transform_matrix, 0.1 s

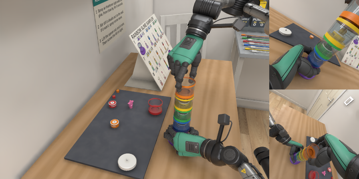R 441 -101 230, 0 0 -100, 64 77 0, 33, tips 14 13 124, 15 78 125, 7 45 62, -11 43 56, -22 42 51. L 445 -115 39, 9 -93 -36, -99 -10 1, 39, tips 15 -16 124, 23 -68 125, 7 -72 124, -10 -44 55, -22 -42 51. Base. Camera 536 456 558, 9 -84 -53, -100 -7 -4
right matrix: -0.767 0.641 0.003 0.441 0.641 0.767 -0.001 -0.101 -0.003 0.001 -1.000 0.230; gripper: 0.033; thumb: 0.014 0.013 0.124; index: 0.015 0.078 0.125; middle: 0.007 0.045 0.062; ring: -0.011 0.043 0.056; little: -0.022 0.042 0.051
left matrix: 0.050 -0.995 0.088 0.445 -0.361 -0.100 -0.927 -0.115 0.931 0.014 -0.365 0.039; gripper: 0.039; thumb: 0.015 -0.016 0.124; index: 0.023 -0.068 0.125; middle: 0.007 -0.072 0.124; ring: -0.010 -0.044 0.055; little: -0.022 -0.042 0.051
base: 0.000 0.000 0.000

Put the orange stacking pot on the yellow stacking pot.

right matrix: -0.401 0.916 0.002 0.440 0.916 0.401 -0.003 -0.100 -0.003 0.001 -1.000 0.227; gripper: 0.018; thumb: 0.016 0.034 0.121; index: 0.017 0.058 0.122; ring: -0.011 0.044 0.056; little: -0.022 0.042 0.050
left matrix: 0.053 -0.995 0.089 0.445 -0.355 -0.102 -0.929 -0.115 0.933 0.017 -0.358 0.039; gripper: 0.025; thumb: 0.016 -0.051 0.114; index: 0.021 -0.051 0.119; middle: 0.006 -0.056 0.118
